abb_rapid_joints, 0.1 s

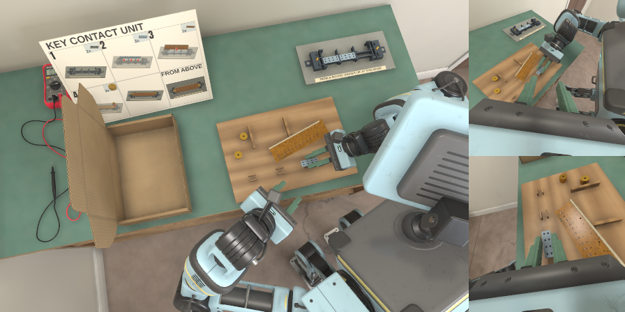R joints 107 35 -71 134 -116 63 28, 414 24 59, 25 69 -68, 94 -34 0, 19. L joints 100 49 -10 128 -61 94 3, 367 185 267, 14 -78 -61, -98 -18 0, 40. Torso joints 283. Base. Camera 352 355 1049, 20 -14 -97, -55 -83 1
T_ROB_R: MoveAbsJ [107.2,34.6,-71.5,133.5,-115.7,63.3,27.7], vmax, fine, tool0;
T_ROB_R: g_MoveTo 18.8;
T_ROB_L: MoveAbsJ [99.6,49.4,-9.6,128.3,-61.1,94.0,2.5], vmax, fine, tool0;
T_ROB_L: g_MoveTo 39.8;
Set_torso [282.7];
Set_base [0.0,0.0,0.0];

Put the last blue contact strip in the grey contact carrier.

T_ROB_R: MoveAbsJ [107.7,34.9,-70.9,133.4,-114.5,63.5,27.4], vmax, fine, tool0;
T_ROB_R: g_MoveTo 17.9;
